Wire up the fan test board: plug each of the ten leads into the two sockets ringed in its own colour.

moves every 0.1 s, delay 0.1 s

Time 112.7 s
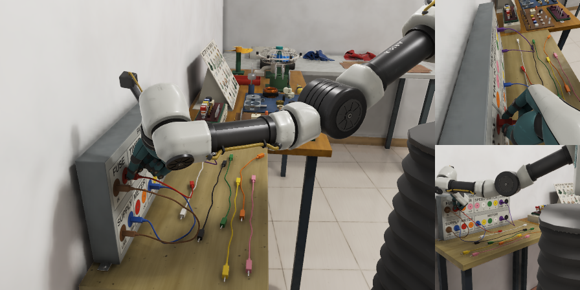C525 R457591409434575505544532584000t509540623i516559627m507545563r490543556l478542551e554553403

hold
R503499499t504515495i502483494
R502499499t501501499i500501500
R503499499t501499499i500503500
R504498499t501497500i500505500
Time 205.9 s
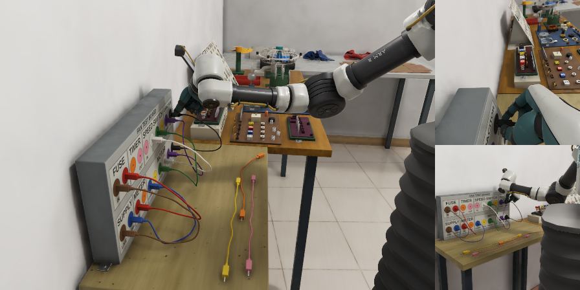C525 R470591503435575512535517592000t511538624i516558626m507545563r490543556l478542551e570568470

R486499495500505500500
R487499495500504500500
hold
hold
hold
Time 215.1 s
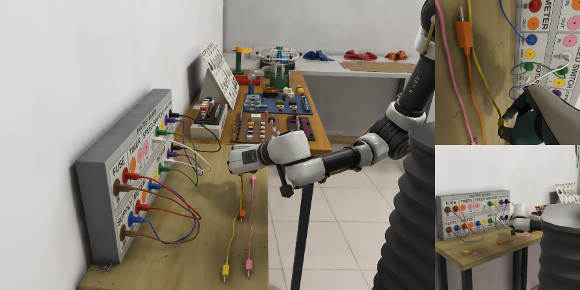C525 R517623467491563577401504485001t514534625i516556626m506544565r490541558l479541553e620592460

R491500476500478496500
R489502475500478496500
R488503475500478497500m500501499r500502499l500501499
R487502477500478497500
R487501479500478497500
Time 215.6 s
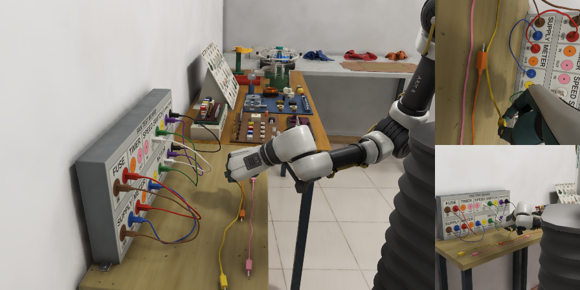C525 R511623456468564570413510452001t514534625i516556626m506545563r490543556l478542551e621592460

R487499482500478498500
R485498485500478498500
R483496488501478498500
R479494491501478498500
R476493495502478499500
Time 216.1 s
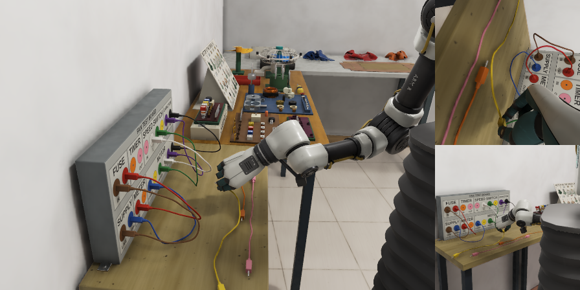C525 R503623449448565556436514425001t514534625i516556626m506545563r490543556l478542551e616590467

R472493500502478499500
R468494504502477499500
R464494509502478499500
R459495514502479500500
R459494515501482500500
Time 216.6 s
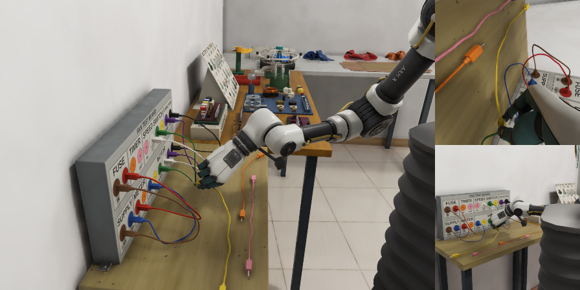C525 R488621450433564536467518407001t514534625i516556626m506545563r490543556l478542551e601581478

R461494514500485501500
R468495510500489501500
R475496505500492501500
R484497502500495500500
R492497500
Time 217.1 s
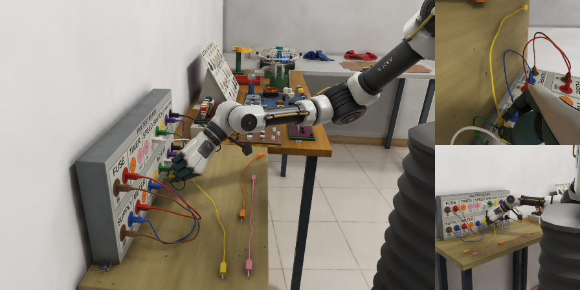C525 R472619455426563523486518403001t514534625i516556626m506545563r490543556l478542551e587575477

R498498499499499500500
hold
R502499499
hold
R505498497
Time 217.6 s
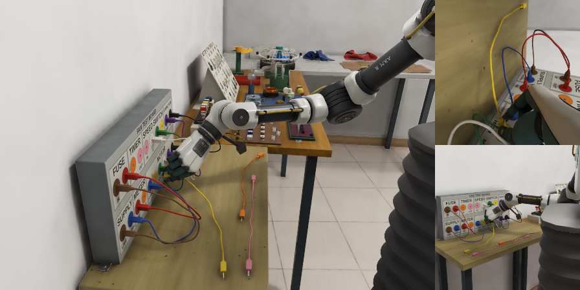C525 R470619455426564521487517402001t514534625i516556626m506545563r490543556l478542551e586575477

R509496494
R514494489
R517491484
R520491481
R520491482
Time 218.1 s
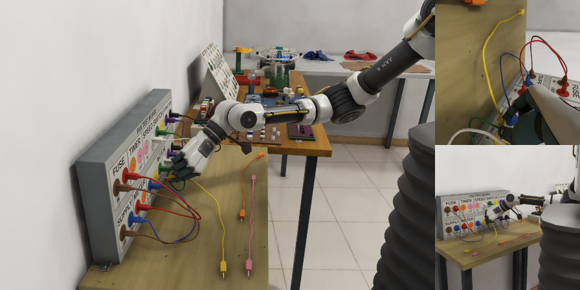C525 R475618451426564521487517402001t514534625i516556626m506545563r490543556l478542551e591576479

R516494487
R511496491
R506498495
hold
hold
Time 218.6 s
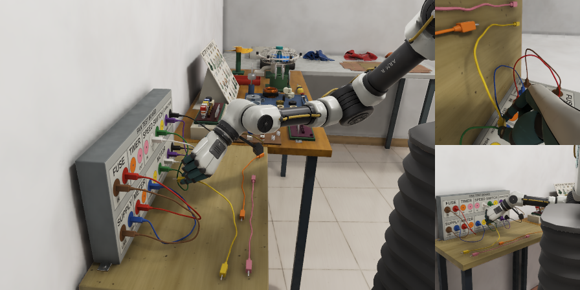C525 R481616446426564521487517402001t514534625i516556626m506545563r490543556l478542551e595577480

R501497494
R501496489501500500500
R501495485
R500495484
R499496486
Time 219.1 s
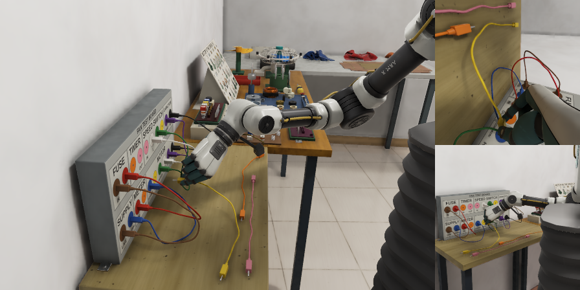C525 R481615443426563521487518402001t514534625i516556626m506545563r490543556l478542551e594580476

R498497489
hold
hold
hold
hold
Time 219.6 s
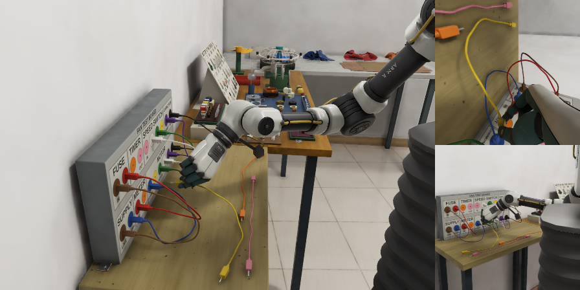C525 R480615439426564521487518402001t514534625i516556626m506545563r490543556l478542551e593581473

R497498501
R493498503
R487497506
R484498510
R483499517
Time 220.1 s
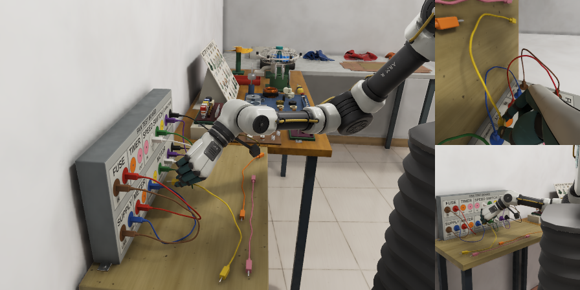C525 R476614442426564521487518402001t514534625i516556626m506545563r490543556l478542551e590580472

R485501522
R489504526
R493508525
R496510522
R498509516
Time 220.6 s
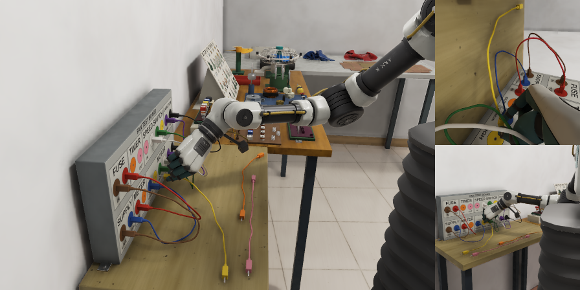C525 R471618453426564521487518402001t514534625i516556626m506545563r490543556l478542551e586576476

R499505509
hold
hold
hold
hold
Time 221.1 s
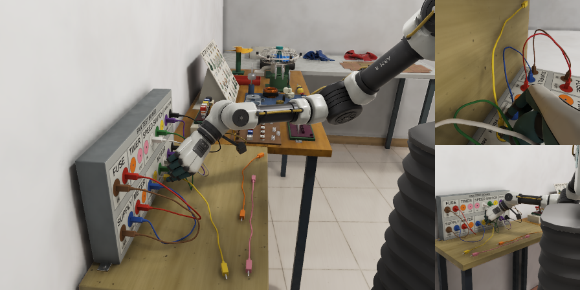C525 R470619455426564521487518402001t514534625i516556626m506545563r490543556l478542551e586575477

hold
hold
R502498498
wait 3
R497499499499500499500
R494499499499501499500
R492498499
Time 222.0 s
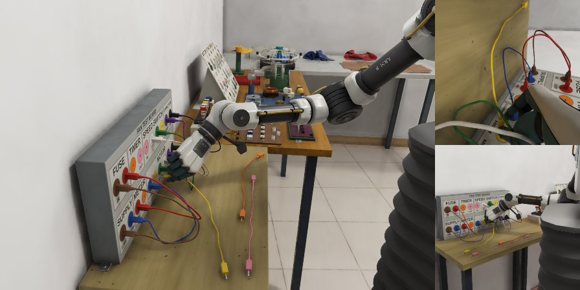C525 R470620455426564521487517402001t514534625i516556626m506545563r490543556l478542551e585575476

R494498499
R495498500
R495498500
hold
hold
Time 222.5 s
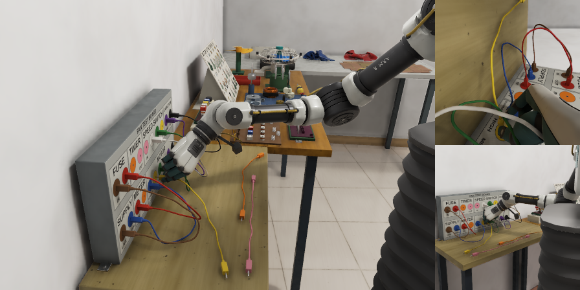C525 R467620455427565521486517402001t514534625i516556626m506545563r490543556l478542551e582575474

hold
hold
hold
R500498500500499499500t502522492i504477491m500499501r500499501l501499501
R499498500t504531486i506469484
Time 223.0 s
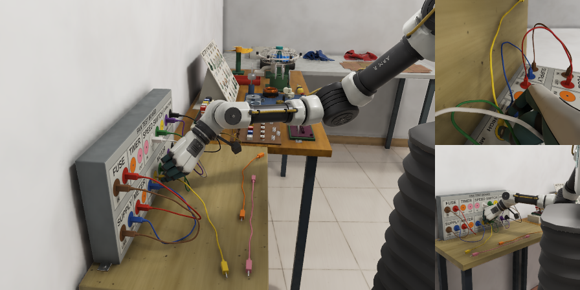C525 R467620455427565521487517402001t514534625i516556627m506545563r490543556l478542551e582575474

R497498502500497499500t504532486i506468483
R494498502500495499500i506468483m500500499r500501499
R492497503500493499500l500501499
R490497503500493499500
R491497504501494499500
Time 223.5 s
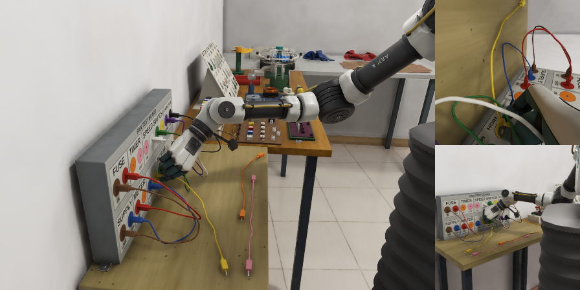C525 R465620456427566515495517402000t515535625i516555626m506545563r490543556l478542551e578573474

R490497504501495500500
R488497504500495500500
R487498504500495500500
R486498505501496500500
R488498504501497500500
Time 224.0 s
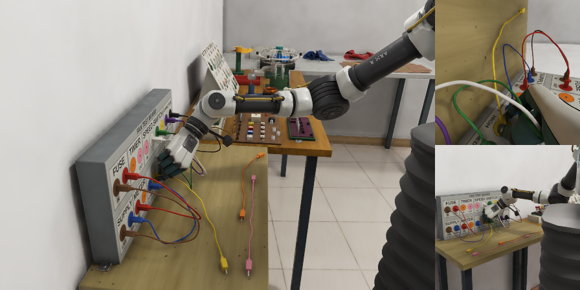C525 R463619456426567509503516401000t517537624i516557627m506545563r490543556l478542551e574570472

R488497504501498500500
hold
R489498503
hold
hold
R498498500
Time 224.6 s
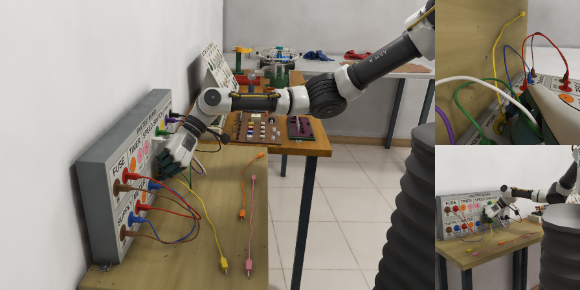C525 R463619457427568507506516401000t518539624i516558627m506545563r490543556l478542551e572569472

R505499497
R506499497
hold
hold
hold
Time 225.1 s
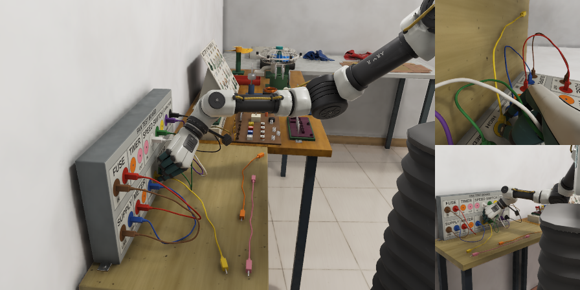C525 R464619456426567508505517402000t516537624i516558627m506545563r490543556l478542551e575570474

R502498498t501515494i503481493
Rt500501500i500501500
Rt500498500i500502500
R503497497t500497500i499504500
R507491490t500491500i499510499m500500502r500499502l500499501
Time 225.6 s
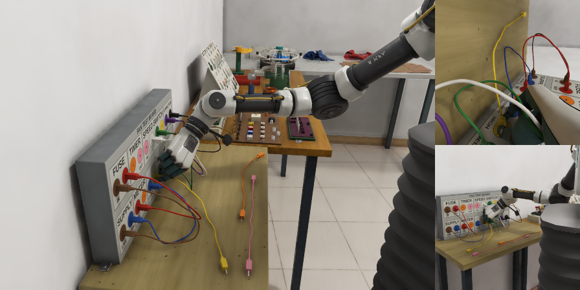C525 R465619456426567508505517402004t516533625i515560627m506545563r490543556l478542551e576570474

R510485482t499490499i499508498m500497504r500496504l501497503
R512480476t499492499i500504499m500499506r500499505l500499504
R514480475t499499500m500500504r500499503l500499503
R521483477498503497500t500503500i500499500m500500503r500501504l500499505
R530488480495506494500m500500502
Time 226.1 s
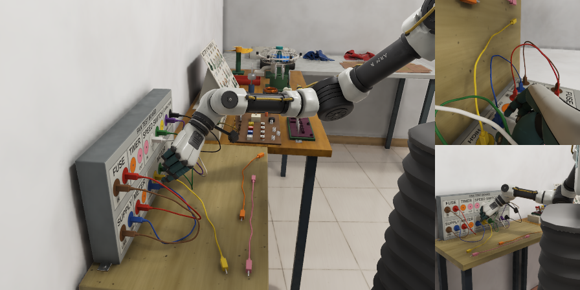C525 R470612446427568508504516401015t515525624i515567626m506543569r490541561l478539556e581572476

R534494483491509491500m500500502r500501503l501500504
R532498484489511490500i500499500m500500502r500500502
R528500485488512488500m500500502
R525500486488512487500m500500502r500499501
R523500487488512487500m500500502
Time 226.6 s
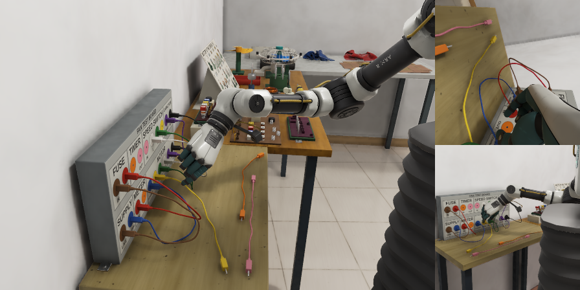C525 R485612439441581507488500401012t515527624i515567626m507543572r490541565l479539560e590573482

R521499487488512487500r500499501
R520499486488512487500m500501502
R519499485488512487500
R518500485488512487500
R517500485488512487500
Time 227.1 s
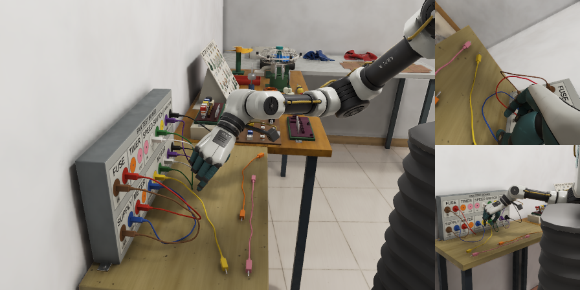C525 R494613432460592500467486407012t515527624i515566626m507543574r490540566l479539560e594573484

R516500485488512487500
R515501485488512488500
R514502485488512488500
R513503485488512487500
R512504484488512487500
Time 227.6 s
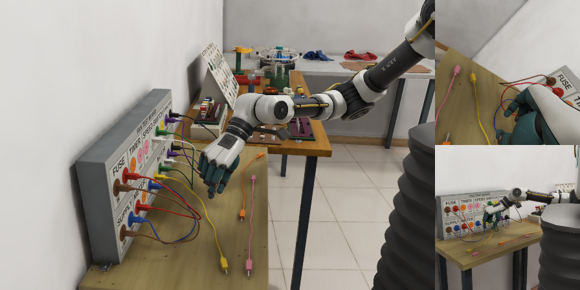C525 R502614425478597487446477419012t515527624i515566626m507543574r490540566l479539560e597576483

R511504484488512487500
R511505484488512488500
R510505484488513488500
R509506483489513487500
R508506483489512487500
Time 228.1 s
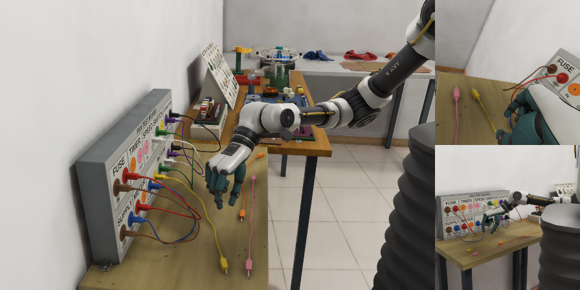C525 R507617417493595471426476437012t515527624i515566626m507543574r490540566l479539560e601581478

R505505484489512488500
R504505484488512488500
R501504485488512487500
R499504485488512487500
R496503486488513487500
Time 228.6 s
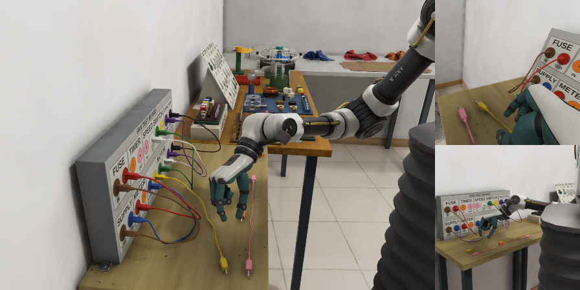C525 R508620410505588453411482457012t515527624i515566626m507543574r490540566l479539560e602585472

R494502487488513488500
R492503488488512488500
R492504488489512488500
R493508487489512488500
R496510487490511489500
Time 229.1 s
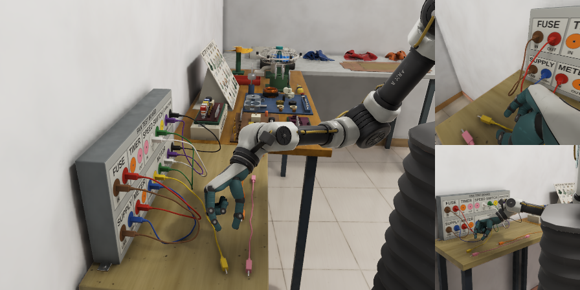C525 R505622403510575435402495479012t515527624i515566626m507543574r490540566l479539560e601588464

R498507491493507493500
hold
R500499499
hold
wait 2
R500506482500498500500
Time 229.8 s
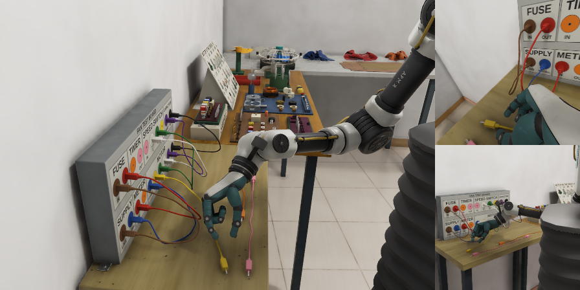C525 R504624401511571430401500485012t515527624i515566626m507543574r490540566l479539560e601589461

R499513466500497500500
R499517464
R500516478
R501514492
R501511498
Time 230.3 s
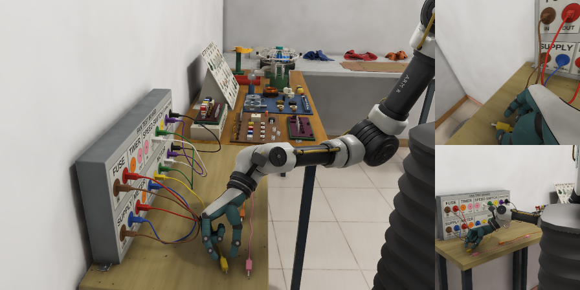C525 R504630390513571430402500482012t515527624i515566626m507543574r490540566l479539560e600593449

R501506500
hold
hold
hold
Rt499501501
Rt499504500i500495500
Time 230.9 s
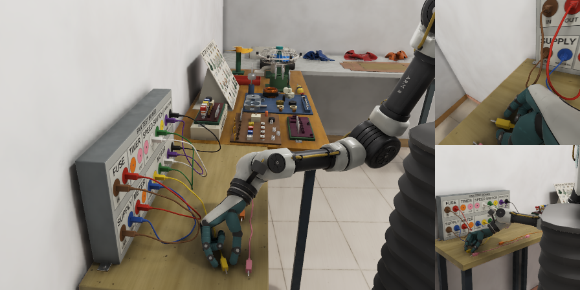C525 R504633390512570430402500482012t516528624i515566626m507543574r490540566l479539560e600593448

Rt499505500
R500499499t499506500i500494500
Rt499505500i501494500
Rt499505500i501494500
Rt499506500i501494500
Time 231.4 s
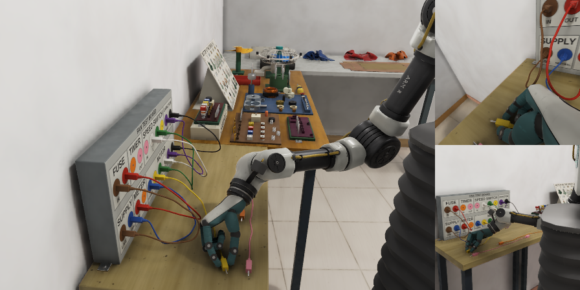C525 R504633390512570430402500482002t516533625i516558626m507543574r490540566l479539560e600593448

Rt499504499i500496499
Rt499508497i501492497m500500498r500500498l500500498
Rt500512495i502488495m500500497r500500497
R501498499t499507497i501494497m500500497l501500497
R501492499500503500500t500506498i501496498m500500497r500500497
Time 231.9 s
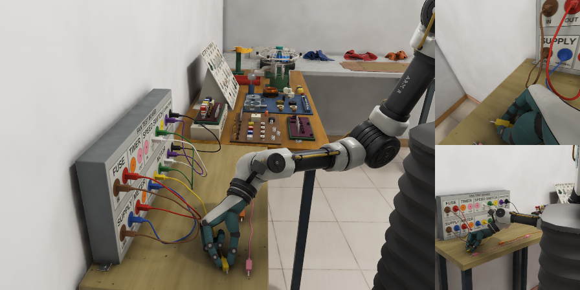C525 R504633390512571430402500482001t516534624i516557625m507544572r490540563l479539558e600593448

R502484500500507499500t500505499m500500497r500500497l500500498
R503474502500513499500m500500497l500500498
R505469505499517500500m500500497r499501498
R507467509498520500500t501506498i501494498l500501498
R507468514497521500500t501507498i501493498m500500498
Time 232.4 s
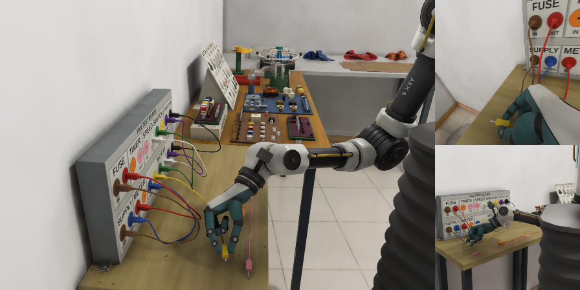C525 R505622392498570428400500503001t516534624i516558625m507544567r490541560l479540554e608595447

R507470520498521500500t501508498i501492498m500501498r500501498l500501498
R507472525498521500500t501509497i501491497m500501498
R506473529499521499500t501510497i501490497m500501498r500501498l500501498
R506474533499521499500t501511496i502489496m500500498r500501498
R504474536499521499500
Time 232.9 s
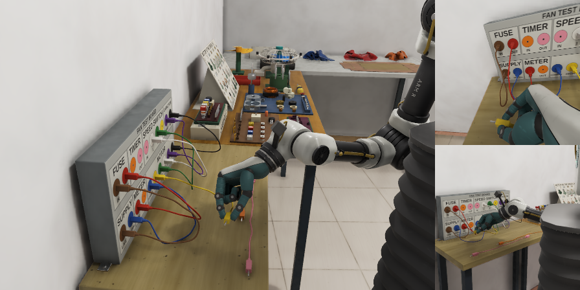C525 R507609404474568431407502536001t516535624i516557625m507545564r490542557l478542552e618595451

R503475538499521498500r500501499l500500499
R501476540499522498500m500500499
R499477541499522498500
R496478542499522499500
R493478542499521499500
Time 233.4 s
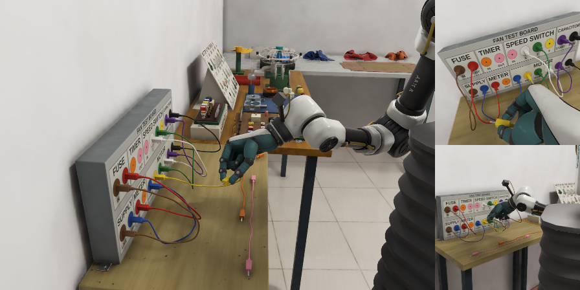C525 R507598424454567442425505566001t516535624i516557625m507545563r490543556l478542551e619591464

R491479542499521499500
R490479541499521499500
R489479541499522499500
R489481540499522499500
R488482539499522499500
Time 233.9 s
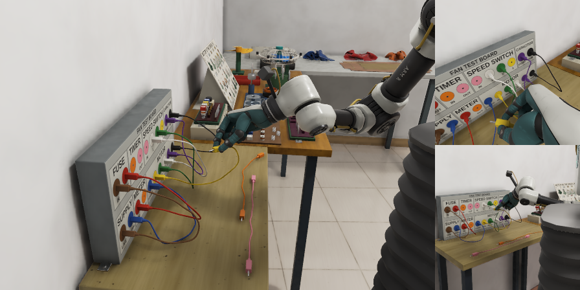C525 R502589445438567460452507587001t516535624i516557625m507545563r490543556l478542551e610581480

R488485539499522499500t502509498i501491497
R486487539499521499500t502508498i501492497
R483491539499521499500t502507498i501493498
R478496539498521499500t500505499i500496499m500500501r500500501l501500501
R474501538497521499500m500500502r500499502l501499502
